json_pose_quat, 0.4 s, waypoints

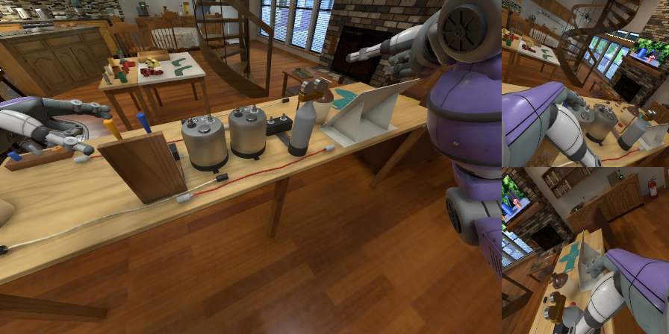R 555 -255 450, 83 33 -45, 28 -94 -17, 96, tips 15 -12 123, 24 105 124, 6 106 125, -10 40 66. L 429 287 372, 29 -84 -46, -95 -30 -6, 96, tips 15 12 123, 24 -105 124, 6 -106 125, -10 -40 66. Base. Head 0 46. Camera 162 -2 544, 70 0 -72, 0 -100 0
{"right": {"position": [0.555, -0.255, 0.450], "rotation": [0.149, -0.847, -0.078, -0.504], "gripper": 0.096, "thumb": [0.015, -0.012, 0.123], "index": [0.024, 0.105, 0.124], "middle": [0.006, 0.106, 0.125], "ring": [-0.010, 0.040, 0.066]}, "left": {"position": [0.429, 0.287, 0.372], "rotation": [0.287, 0.680, -0.520, 0.431], "gripper": 0.096, "thumb": [0.015, 0.012, 0.123], "index": [0.024, -0.105, 0.124], "middle": [0.006, -0.106, 0.125], "ring": [-0.010, -0.040, 0.066]}, "base": [0.000, 0.000, 0.000], "head": [0.000, 0.801]}

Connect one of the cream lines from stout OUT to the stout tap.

{"right": {"position": [0.557, -0.253, 0.449], "middle": [0.005, 0.106, 0.125]}, "left": {"position": [0.431, 0.289, 0.371], "rotation": [0.288, 0.680, -0.519, 0.431], "index": [0.024, -0.106, 0.124], "middle": [0.005, -0.106, 0.125]}, "base": [0.048, 0.061, 0.057], "head": [0.003, 0.798]}
